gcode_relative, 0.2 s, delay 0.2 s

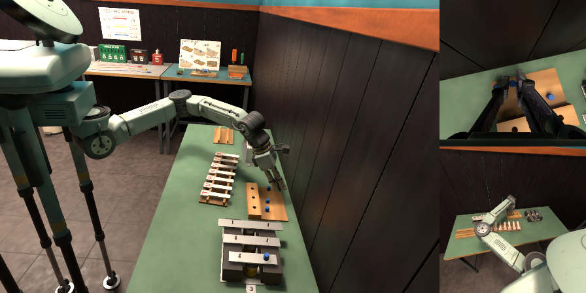R 861 -153 61, 47 -21 -86, -41 -91 0, 13. Base. Camera 511 -833 607, 16 86 -49, 99 -15 6

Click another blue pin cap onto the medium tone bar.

G91 G1 X-10.8 Y-20.6 Z17.5 A0.0 B0.0 C0.0 S0.0
